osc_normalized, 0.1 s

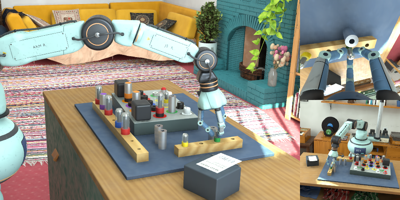R 692 -269 74, 17 -13 -98, 80 -57 21, 18, tips 0 -16 147, 15 8 147, -15 8 147. Base. Camera -72 -1504 646, 37 88 -31, 92 -38 1

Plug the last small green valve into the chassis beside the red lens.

[0.000, 0.000, 0.019, 0.000, 0.000, 0.000, 0.99, 0.000, 0.016, -0.009, -0.018, -0.014, -0.012, 0.018, -0.011, -0.012, 0.000, 0.000, 0.000]
